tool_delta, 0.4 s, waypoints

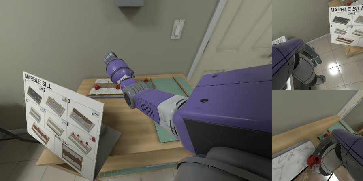R -62 410 584, 0 100 0, 89 0 46, 16, tips 11 30 124, 24 63 125, 6 60 124, -10 42 57. L -538 24 1, 14 91 -40, 30 -42 -86, 30, tips 15 -24 125, 23 -69 125, 6 -69 125, -10 -40 66. Base. Head -49 41. Camera 459, 0 66 75, 100 0 0

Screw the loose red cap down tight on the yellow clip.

R502501500500500513485t507515496i499494498m500498499r500501499 L501499500500500500499t500500500m500500501r500500500 B500500500 E501500
